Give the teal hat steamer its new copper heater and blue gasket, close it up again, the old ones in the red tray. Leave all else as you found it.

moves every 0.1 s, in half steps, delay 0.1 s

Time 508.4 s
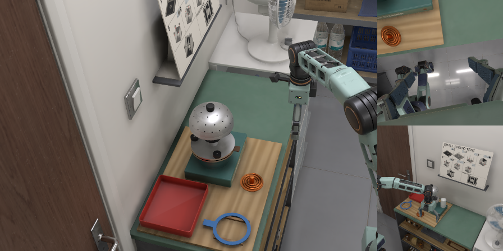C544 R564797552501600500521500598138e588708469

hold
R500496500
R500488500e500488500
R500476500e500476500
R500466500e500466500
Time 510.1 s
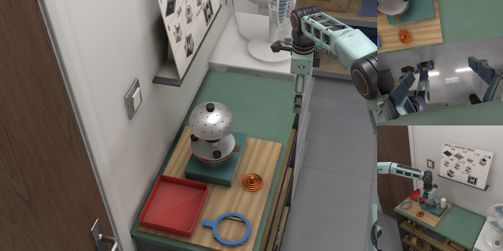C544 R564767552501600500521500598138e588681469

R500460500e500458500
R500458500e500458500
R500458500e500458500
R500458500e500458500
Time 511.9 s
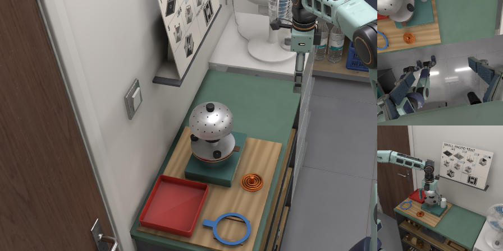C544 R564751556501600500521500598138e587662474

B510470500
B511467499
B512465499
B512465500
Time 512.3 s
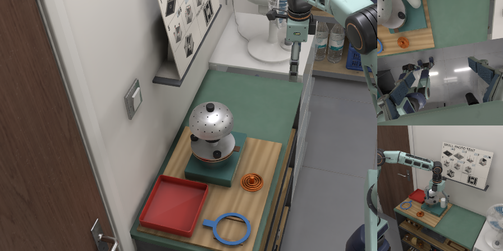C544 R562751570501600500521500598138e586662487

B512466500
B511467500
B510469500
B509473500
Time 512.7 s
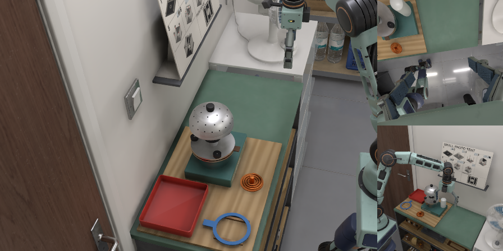C544 R561751586501600500521500598138e584662503

B508478500
B506483500
B504489500
B502495499
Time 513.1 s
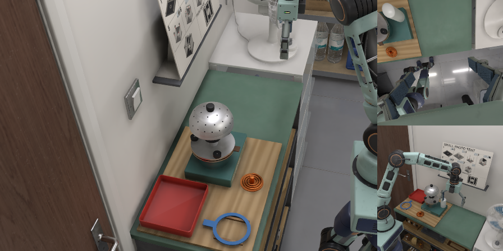C544 R559751597501600499521500598138e582662514

hold
hold
hold
hold
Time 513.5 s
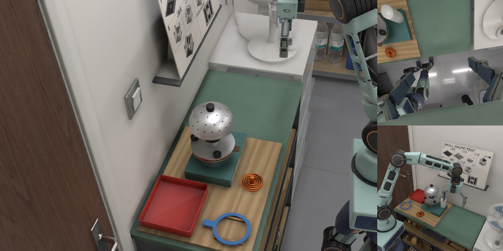C544 R559751598501600499521500598138e582662515

R481498483500500500493
R460496464500502500481
R439494445500504500500
R427492434500504500481
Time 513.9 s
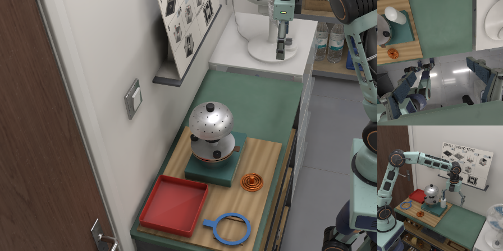C544 R555750594501600500522500598127e582661513

R422490430500504500500
R422490427500504500482
R419488428
R421488429497504500481
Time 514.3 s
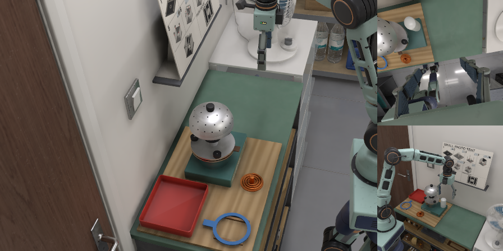C544 R538748579501600501525499597102e582659505

R421488429
R421490429499504502481
R421490429499504502500
R422490430499504502482
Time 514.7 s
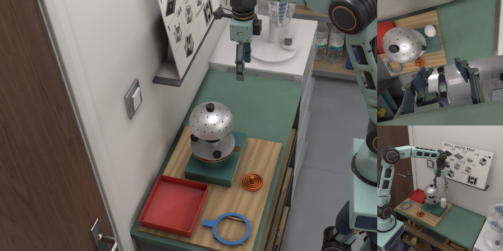C544 R520746564501600500528500596078e580659500

R421494429
R421496429500504500484
R427500434
R437504444499502502492
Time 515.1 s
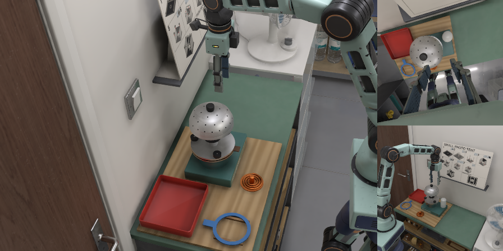C544 R503744548501600500531499595054e573661497

R456510461499502502500
R474514478
R489512491
R497504498
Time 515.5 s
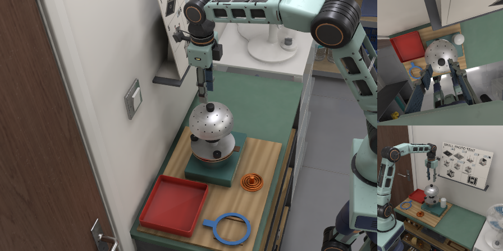C544 R493746539501600500532499595046e568663495

hold
hold
R511506506
R521516509
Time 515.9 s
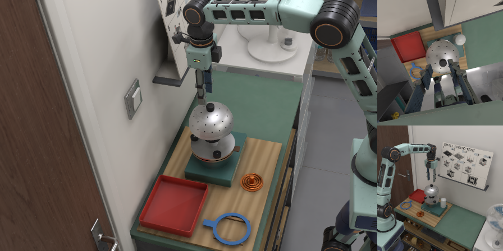C544 R492747539500600500532500595046e568663495

R518530506500502500500
R504540501
R498542499
R500536500
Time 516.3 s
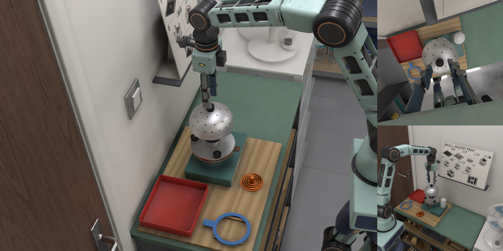C544 R495753540500600500533500594046e569663495

R502526501
R500518500
hold
R500502500
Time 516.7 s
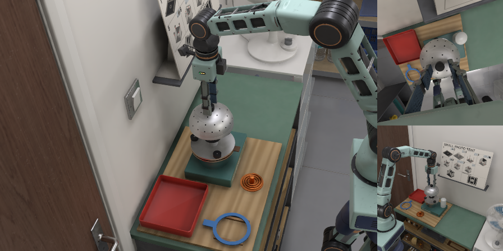C544 R495759540500600500533500594046e567663496

R500500500500500500460
R500500500500500500460
R500500500500500500460
R500500500500500500464
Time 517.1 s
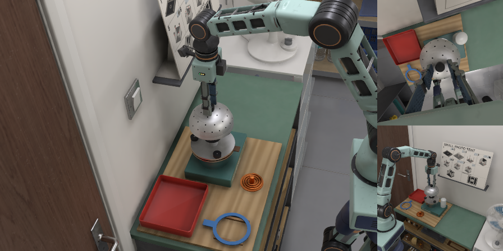C544 R495759540500600500533500594036e567664496

hold
hold
hold
hold
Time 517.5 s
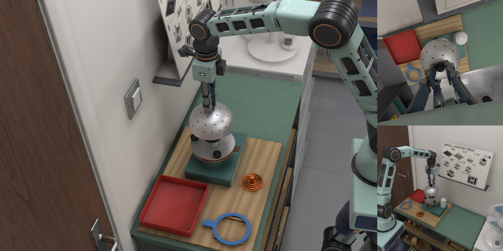C544 R495759540500600500533500594025e567664496

R500474500
R502446501e509494492
R507428508
R515430517
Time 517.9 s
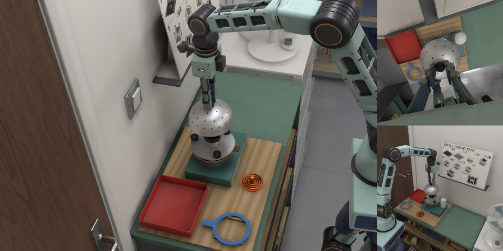C544 R495754540501600500533500594025e568663495

R533458543
R551494565
R561522578
R563538579
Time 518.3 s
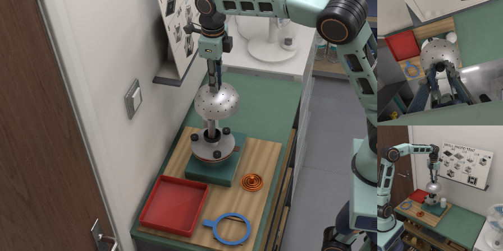C544 R502745548500600500533500594025e572661497

R561548575
R560552574
R558554572
R556556571
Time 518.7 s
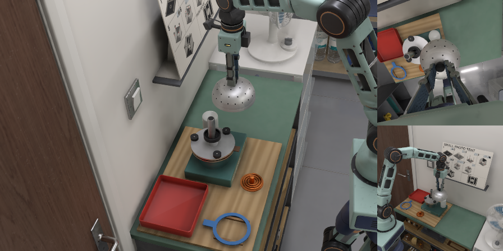C544 R516755565500600499533500594025e573662503

R558560569
R556560568
R554562567
R553562569
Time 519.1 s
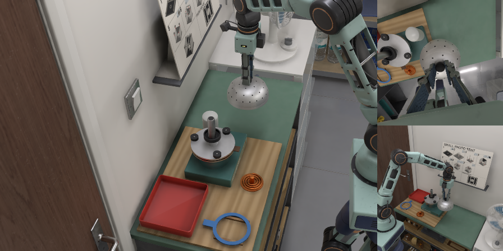C544 R529769580500600499533501594025e571665511

R553564569
R553566566
R551568562
R551570562
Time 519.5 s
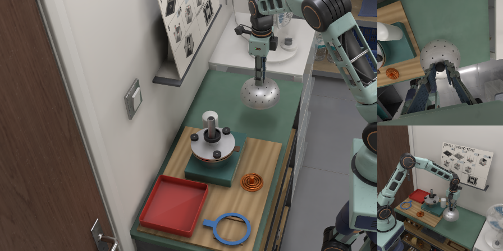C544 R540783595500600499533501594025e569671523

R548572562
R546574558
R536570545
R525562530e492540537
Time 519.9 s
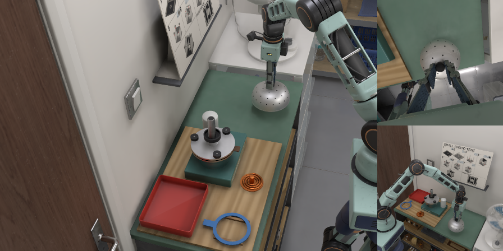C544 R551800608500600499533501594025e568681537

R512548514
R503534502
R500516500
R501506498500500500521
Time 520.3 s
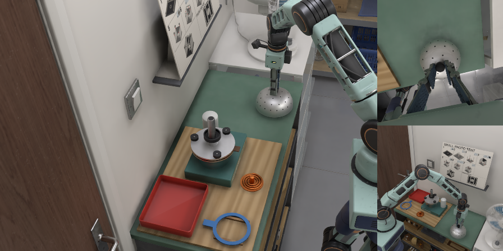C544 R555812613500600499533501595025e567688544

hold
hold
R498500499
hold
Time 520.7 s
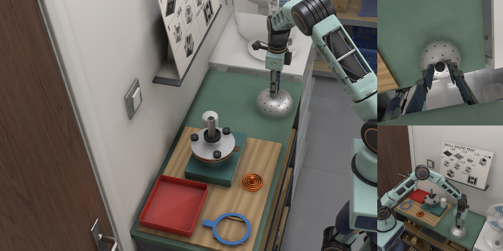C544 R555812613500600499533501595044e567689544

hold
hold
hold
R500480500
R498458496500500500503
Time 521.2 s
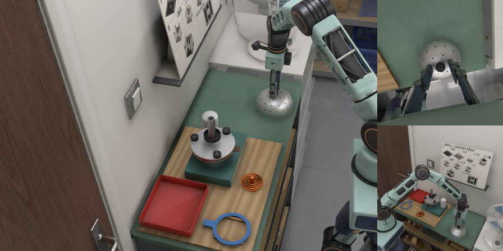C544 R555812612500600499533501595046e567689544

R490452477
R479458456500500500504
R466462433
R458464417500500500504
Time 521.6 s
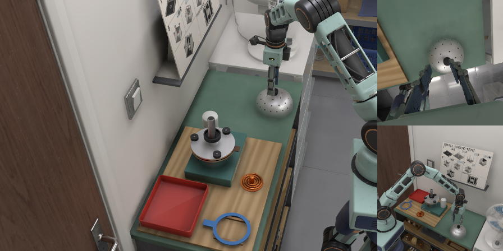C544 R551802606500600500533500594051e568682537

R453466411
R451466409
R451468409498500499503
R450472411498500499506
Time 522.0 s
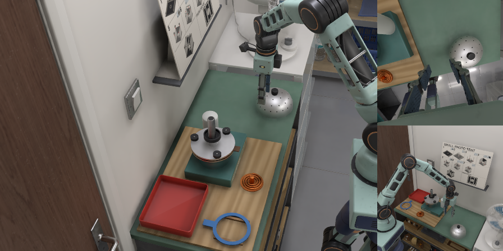C544 R542795589500600500533500595055e567672522

R447474411
R444474412498500499503e500480442
R443474413e499484446
R441476412497500500503e502486451
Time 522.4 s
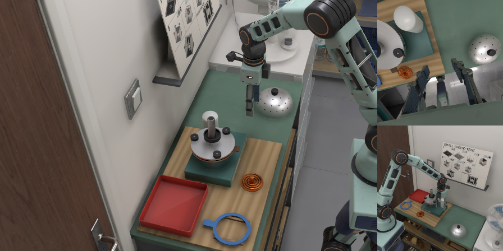C544 R531789569501600501533499594064e568666509

R441478416
R435478417497500500503
R430482421
R425486427
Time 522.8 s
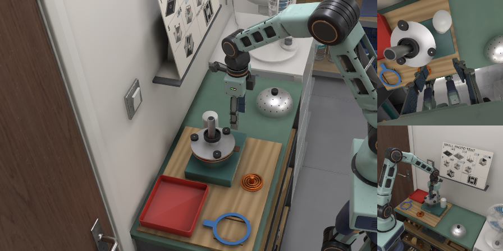C544 R515783548500600500533500594070e568664499

R425494447500498500500
R426500468500498500503
R442506490
R461508505
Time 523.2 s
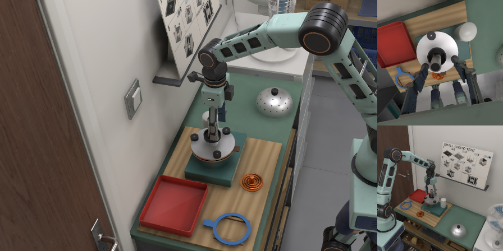C544 R501782539501600501532499595074e562667495

R481504508
hold
hold
hold
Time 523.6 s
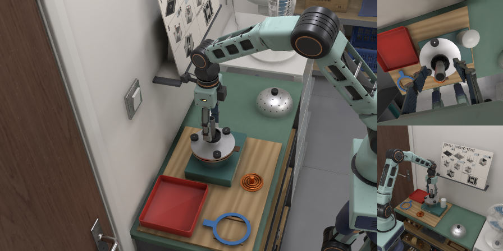C544 R495783540501600500532500595073e558670496

hold
R500516500
R502530501
R502530501
